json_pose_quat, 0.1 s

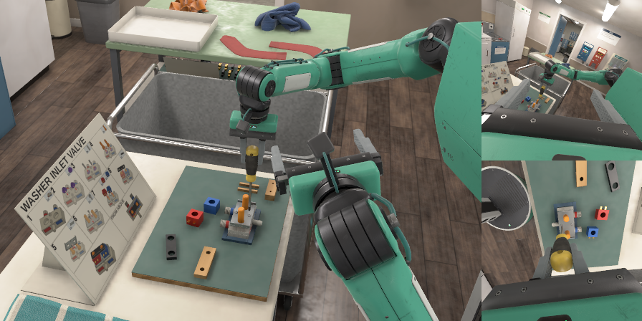R 483 -356 246, -1 0 -100, 94 -35 -1, 31. L 518 123 596, -14 -99 -7, -97 12 21, 110. Base. Camera 786 742 1028, -20 -80 -57, -98 22 4
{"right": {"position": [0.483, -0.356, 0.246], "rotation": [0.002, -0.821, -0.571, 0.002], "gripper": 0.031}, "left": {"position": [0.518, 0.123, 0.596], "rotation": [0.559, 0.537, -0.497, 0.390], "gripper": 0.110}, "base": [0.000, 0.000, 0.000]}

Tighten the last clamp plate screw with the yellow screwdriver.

{"right": {"position": [0.486, -0.357, 0.253], "rotation": [-0.001, -0.694, -0.720, 0.000], "gripper": 0.022}, "left": {"position": [0.519, 0.123, 0.595]}}
